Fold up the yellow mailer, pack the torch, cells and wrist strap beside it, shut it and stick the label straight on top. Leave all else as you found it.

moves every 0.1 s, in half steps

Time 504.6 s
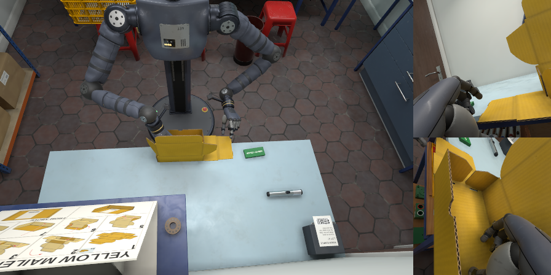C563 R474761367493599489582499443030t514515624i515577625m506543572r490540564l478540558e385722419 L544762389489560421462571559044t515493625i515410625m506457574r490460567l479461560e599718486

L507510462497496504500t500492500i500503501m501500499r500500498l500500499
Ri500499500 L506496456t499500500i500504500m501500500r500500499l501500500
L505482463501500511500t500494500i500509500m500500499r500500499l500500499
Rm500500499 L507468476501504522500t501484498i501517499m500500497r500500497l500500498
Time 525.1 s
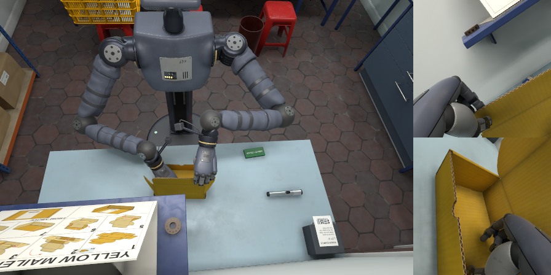C563 R476761325492599490578500437030t519515624i515578626m506543574r490540566l479539560e387723376 L505704313486593466499534594000t516463625i516447626m507457574r490460566l479460559e587690373

L499514528466500500500t501483493i504521491m500500497r500500497l500500497
Rt503497501 L500518521466500500500t503476488i506529484
Rt501497501 L500522513466500500500i505528485m500500497r500500497
Rt500498501 L500526509468500499500t503476489i506528485m500500497r500500497l501499498
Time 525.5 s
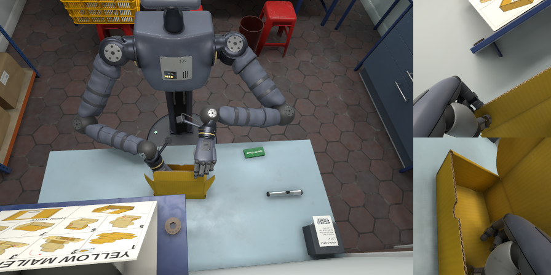C563 R476761325492599490578500437031t520515625i515579626m506543574r490540566l479539560e388723375 L505705317486580442499558581000t516461623i517450625m507457571r490460563l479460556e591697379

L499530507468500499500t502476489i505527486m500500497r500500497l501499498
Rt499497500i500499499 L499536503468500499500t502477490m500500497r500500497l500499498e505538527
L499544498468498499500e502538526
Rt499497500 L500548496470498498500t502479491m500500497r500499497l500500498
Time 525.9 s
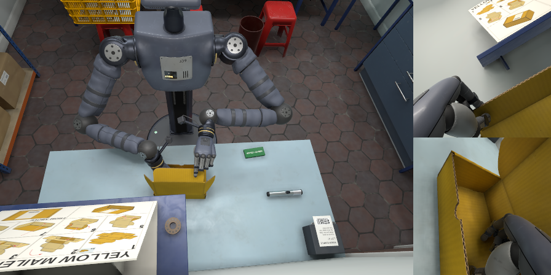C563 R477761326492599491578500437031t517515624i515579625m506543574r490540566l479539560e388723375 L505708320486562423499578563000t516458622i517447626m507456567r490460560l479459554e592705385

Ri500499500 L501550493470500498500
Rt499498501 L500554491469500496500t502482492i506531484m500500497l500499498
Rt498498501 L502554490470500498500m500499498r499499498l500499498
Ri500498501 L501550488470500498500
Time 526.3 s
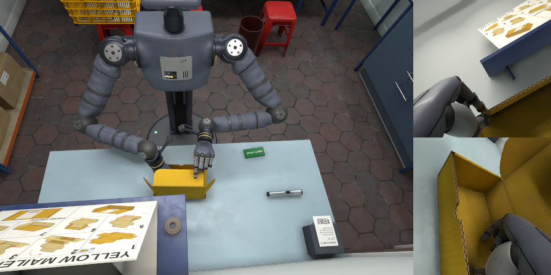C563 R477761326492599491578500437031t517515624i515579625m506543574r490540566l479539560e388723375 L505714320486540410499591541000t515460623i516447626m507456564r490459557l478458552e591713391

L501544488477498499500
R494526497t497498501
L501524488504500498500
Rt497499500
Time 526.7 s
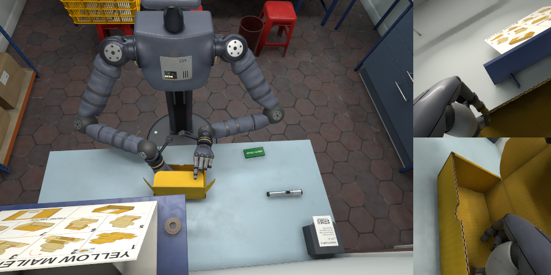C563 R477761326492599491578500437030t516515625i515578626m506543574r490540566l479539560e388723375 L505716319486528405499596528000t515460623i516446626m507456563r490458556l478458551e589716392

hold
R499504494i501499500
Rt497499500
Rt499500500
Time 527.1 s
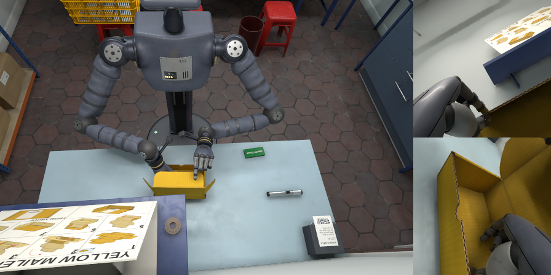C563 R477761326492599491578500437031t514514625i515577626m506543574r490540566l479539560e388723375 L505717319486528405499596528000t515460623i516446626m507456563r490458556l478458551e589716392

Rt501501500
R499504498
hold
R501502497
Rt501501500
Li507532483m500499499r500499500
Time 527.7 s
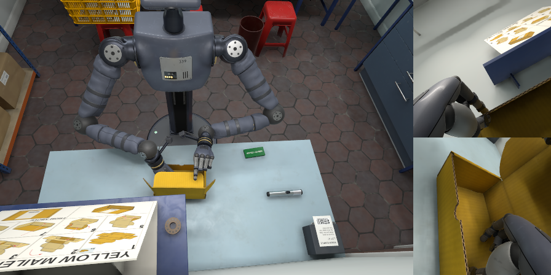C563 R477761326492599490578500437030t514515625i515577626m506543574r490540566l479539560e388723375 L505717319486528405499596528000t515460623i516446626m507456563r490458556l478458551e589716392

Ri500501500
Rt500499500i499502500 Lt503482492i506529485
Rt500497500i499505500 L501512497512498498500t501492497i502514495
Ri499506499 L502498499519498497500t500501500i500499500m500501501r500501500
Ri500505499 L502486499521498498500t500501500i500498500
